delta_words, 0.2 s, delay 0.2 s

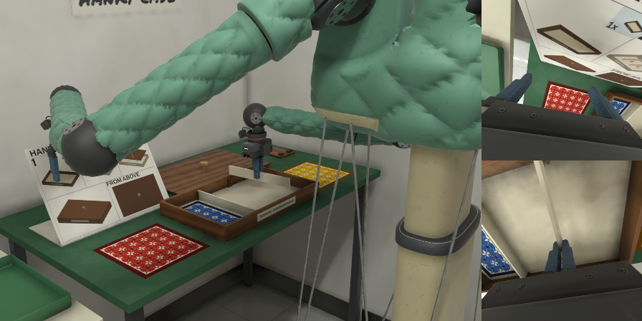R 56 637 1752, 4 100 -4, 66 0 75, 5. L -487 519 1464, 0 100 0, 61 0 79, 110. Base. Camera 726, 0 32 95, 100 1 0

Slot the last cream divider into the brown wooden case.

R left 3 down 19 away 2 tipaway 1 tipleft 1 close 5 L right 1 up 1 tipaway 0 B500500500
